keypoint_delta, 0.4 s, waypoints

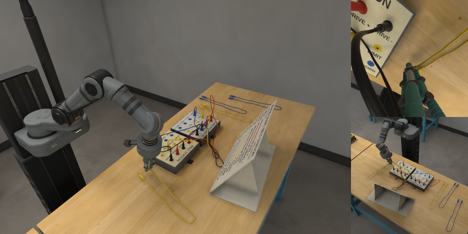R -167 783 769, -17 96 22, 63 28 -73, 13. Base. Camera 832, -3 56 83, 100 5 0

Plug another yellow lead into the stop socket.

R487425548554520435538500453 B500500500
